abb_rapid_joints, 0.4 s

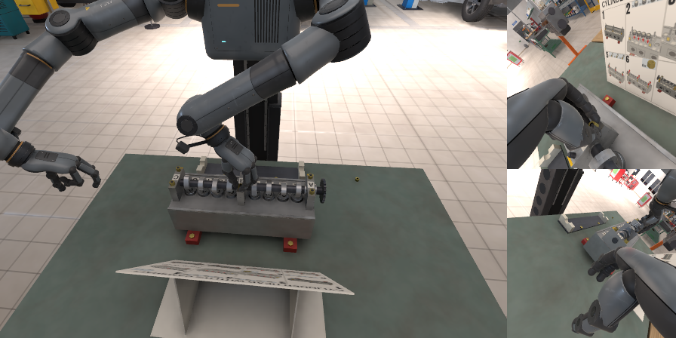R joints 40 72 -66 49 -52 88 44, 474 -462 184, 1 0 -100, -34 94 0, 72, tips 17 2 124, 28 91 125, 6 91 125, -13 40 67. L joints 88 18 -101 82 -105 96 -25, 450 -2 194, 0 0 -100, -32 -95 0, 4, tips 16 -35 123, 24 -56 124, 6 -56 124, -14 -43 56. Torso joints 830. Base. Camera 912 87 704, -72 -8 -69, -9 100 -2
T_ROB_R: MoveAbsJ [39.8,72.0,-65.5,48.8,-51.6,88.0,43.6], vmax, fine, tool0;
T_ROB_R: g_MoveTo 72.2;
T_ROB_R: Set_thumb [16.6,2.3,123.8];
T_ROB_R: Set_index [27.6,90.9,124.7];
T_ROB_R: Set_middle [5.6,91.0,124.6];
T_ROB_R: Set_ring [-13.1,40.1,66.9];
T_ROB_L: MoveAbsJ [87.7,18.2,-100.5,81.9,-104.6,95.7,-25.1], vmax, fine, tool0;
T_ROB_L: g_MoveTo 4.4;
T_ROB_L: Set_thumb [16.3,-35.3,123.3];
T_ROB_L: Set_index [24.3,-55.9,124.1];
T_ROB_L: Set_middle [5.6,-56.5,123.7];
T_ROB_L: Set_ring [-13.5,-42.7,56.3];
Set_torso [830.3];
Set_base [0.0,0.0,0.0];

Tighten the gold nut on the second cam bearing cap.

T_ROB_R: MoveAbsJ [40.0,71.9,-65.6,48.8,-51.7,88.0,43.8], vmax, fine, tool0;
T_ROB_R: g_MoveTo 71.8;
T_ROB_R: Set_thumb [16.7,2.6,123.7];
T_ROB_R: Set_index [28.0,90.8,124.6];
T_ROB_R: Set_middle [5.6,90.7,124.5];
T_ROB_R: Set_ring [-13.2,40.0,66.4];
T_ROB_L: MoveAbsJ [96.0,27.3,-108.6,103.7,-123.9,75.0,-50.3], vmax, fine, tool0;
T_ROB_L: g_MoveTo 0.0;
T_ROB_L: Set_thumb [18.3,-47.5,120.3];
T_ROB_L: Set_index [24.4,-51.5,122.6];
T_ROB_L: Set_middle [5.6,-52.6,122.7];
T_ROB_L: Set_ring [-13.4,-42.7,56.2];
